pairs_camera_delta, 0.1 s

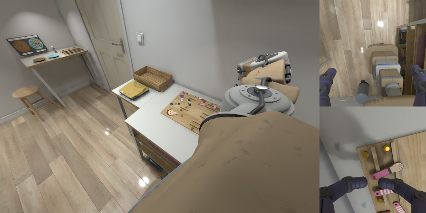R 474 -5 762, -4 66 75, -80 43 -42, 16, tips 0 -16 130, 0 16 131. L -373 95 152, 0 71 71, 64 -54 54, 126, tips 0 75 146, 0 -74 147. Base. Head -50 45. Camera 585, 0 -70 -71

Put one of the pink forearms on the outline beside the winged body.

R: position x=+1 y=+0 z=-1 rotation rx=+0.1 ry=+0.0 rz=+0.1 grip=+1 thumb thumb_x=+0 thumb_y=+0 thumb_z=+0 index index_x=+0 index_y=+0 index_z=+0 | L: position x=+1 y=+0 z=-1 rotation rx=+0.0 ry=-0.1 rz=+0.0 | base forward=+5 left=+0 turn_left=+0.4 | head pan=+0.1 tilt=+0.0
